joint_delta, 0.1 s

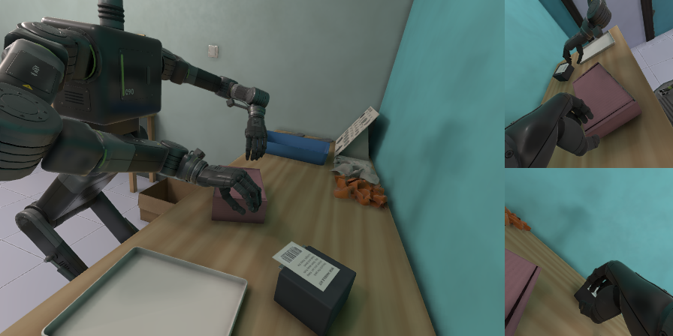R joints 70 51 -106 123 -20 -75 103, 497 -184 111, 61 -4 -79, 79 4 61, 24, tips 15 28 124, 21 67 126, 4 66 126, -13 67 121, -27 69 109. L joints 68 56 -74 111 91 -57 -26, 419 150 128, 0 0 -100, -27 96 0, 30, tips 15 -24 125, 21 -69 125, 4 -69 125, -12 -70 122, -27 -72 109. Torso joints 301. Base. Camera 581 -699 423, -15 92 -37, 97 21 12

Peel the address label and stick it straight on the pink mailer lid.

R449515501433349489593501t500499500i500500500m500500500r500500500l500500500 L500500500501498501501499t500500500i499500500m500500500r500499500l500500500 B500500500
